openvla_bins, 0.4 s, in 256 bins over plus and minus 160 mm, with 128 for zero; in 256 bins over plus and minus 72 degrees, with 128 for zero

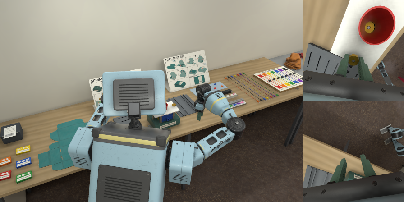R 318 102 1608, 1 82 58, -46 52 -72, 38. L 10 64 1729, -1 81 58, 61 46 -64, 25. Base. Camera 2002, -1 -81 -58

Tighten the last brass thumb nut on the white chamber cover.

128 128 128 128 128 128 88 128 128 128 129 77 92 93 128 128 128
